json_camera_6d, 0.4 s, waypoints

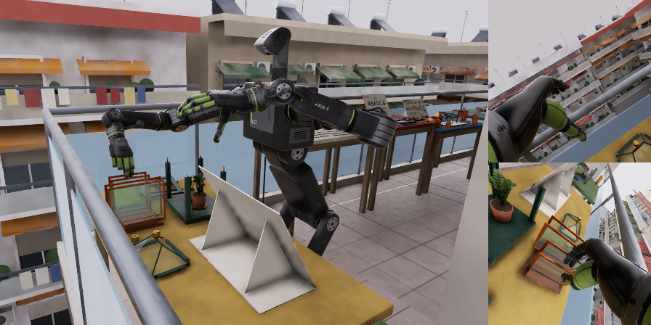R -445 41 1310, -3 96 28, 54 25 -80, 18, tips 15 30 125, 23 63 125, 6 63 125, -10 40 66, -21 39 60. L -113 -93 874, -64 74 19, 72 51 46, 96, tips 15 12 123, 21 -106 124, 4 -106 125, -13 -107 122, -28 -104 102. Base. Camera 609, 3 -96 -29
{"right": {"position": [-0.445, 0.041, 1.310], "rotation": [0.840, -0.133, 0.525, 0.541, 0.251, -0.802], "gripper": 0.018, "thumb": [0.015, 0.030, 0.125], "index": [0.023, 0.063, 0.125], "middle": [0.006, 0.063, 0.125], "ring": [-0.010, 0.040, 0.066], "little": [-0.021, 0.039, 0.060]}, "left": {"position": [-0.113, -0.093, 0.874], "rotation": [-0.245, -0.436, 0.866, 0.725, 0.511, 0.462], "gripper": 0.096, "thumb": [0.015, 0.012, 0.123], "index": [0.021, -0.106, 0.124], "middle": [0.004, -0.106, 0.125], "ring": [-0.013, -0.107, 0.122], "little": [-0.028, -0.104, 0.102]}, "base": [0.000, 0.000, 0.000]}

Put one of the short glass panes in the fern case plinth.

{"right": {"position": [-0.445, 0.061, 1.316], "rotation": [0.841, -0.131, 0.525, 0.541, 0.251, -0.803], "gripper": 0.018, "thumb": [0.015, 0.030, 0.125], "index": [0.023, 0.063, 0.125], "middle": [0.007, 0.063, 0.126], "ring": [-0.010, 0.040, 0.066], "little": [-0.021, 0.039, 0.059]}, "left": {"position": [-0.113, -0.094, 0.875], "rotation": [-0.244, -0.435, 0.866, 0.724, 0.512, 0.462], "gripper": 0.096, "thumb": [0.015, 0.012, 0.123], "index": [0.021, -0.106, 0.124], "middle": [0.004, -0.106, 0.125], "ring": [-0.013, -0.107, 0.122], "little": [-0.028, -0.104, 0.102]}, "base": [0.000, 0.000, 0.000]}
